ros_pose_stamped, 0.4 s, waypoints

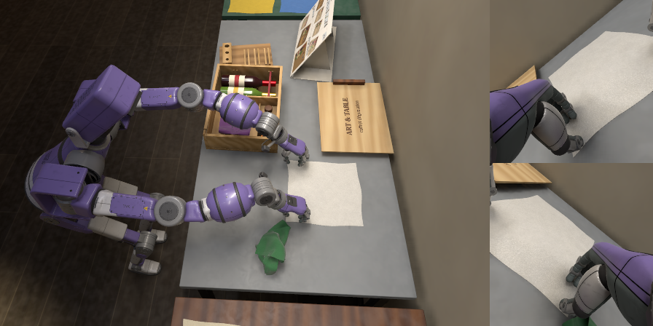R 785 -105 25, 2 0 -100, 99 10 2, 29, tips 15 25 124, 21 69 126, 4 69 125, -13 70 122. L 783 119 24, 2 0 -100, -100 7 -2, 30, tips 15 -25 124, 21 -69 125, 4 -69 125, -12 -70 122. Base. Camera 714 -688 1202, -9 56 -83, 100 9 -4
right_pose: {position: {x: 0.7850, y: -0.1046, z: 0.0249}, orientation: {x: 0.669, y: 0.743, z: 0.007, w: 0.009}}
right_gripper: {position: 0.0294}
right_thumb: {thumb_x: 0.0149, thumb_y: 0.0247, thumb_z: 0.1242}
right_index: {index_x: 0.0210, index_y: 0.0692, index_z: 0.1256}
right_middle: {middle_x: 0.0040, middle_y: 0.0690, middle_z: 0.1252}
right_ring: {ring_x: -0.0128, ring_y: 0.0697, ring_z: 0.1216}
left_pose: {position: {x: 0.7830, y: 0.1192, z: 0.0243}, orientation: {x: -0.681, y: 0.732, z: -0.004, w: 0.007}}
left_gripper: {position: 0.0295}
left_thumb: {thumb_x: 0.0148, thumb_y: -0.0247, thumb_z: 0.1241}
left_index: {index_x: 0.0212, index_y: -0.0692, index_z: 0.1253}
left_middle: {middle_x: 0.0043, middle_y: -0.0692, middle_z: 0.1249}
left_ring: {ring_x: -0.0124, ring_y: -0.0699, ring_z: 0.1218}
base: {forward: 0.0000, left: 0.0000, turn_left: 0.000}

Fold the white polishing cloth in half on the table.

right_pose: {position: {x: 0.7851, y: -0.1048, z: 0.0147}, orientation: {x: 0.670, y: 0.743, z: 0.007, w: 0.008}}
right_gripper: {position: 0.0296}
right_thumb: {thumb_x: 0.0150, thumb_y: 0.0245, thumb_z: 0.1242}
right_index: {index_x: 0.0210, index_y: 0.0693, index_z: 0.1256}
right_middle: {middle_x: 0.0040, middle_y: 0.0691, middle_z: 0.1252}
right_ring: {ring_x: -0.0127, ring_y: 0.0697, ring_z: 0.1216}
left_pose: {position: {x: 0.7850, y: 0.1187, z: 0.0145}, orientation: {x: -0.683, y: 0.730, z: -0.004, w: 0.006}}
left_gripper: {position: 0.0294}
left_thumb: {thumb_x: 0.0149, thumb_y: -0.0253, thumb_z: 0.1241}
left_index: {index_x: 0.0212, index_y: -0.0685, index_z: 0.1253}
base: {forward: 0.0001, left: 0.0002, turn_left: 0.000}
